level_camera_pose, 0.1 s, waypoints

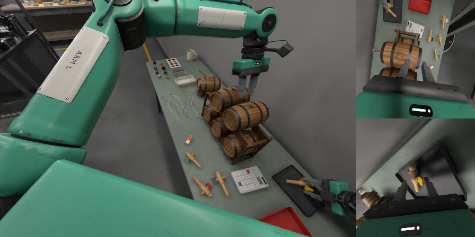R 585 639 135, -11 83 54, -7 53 -84, 46. L 254 304 380, 10 94 -32, -94 -1 -33, 34. Base. Camera 681, 0 76 64, 100 0 0
R646660284489583554493553416046 L563576345510594468406499467034 B500500500

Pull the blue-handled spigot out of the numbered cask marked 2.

R646654277489584554493553416046 L563576345510594468406499466034
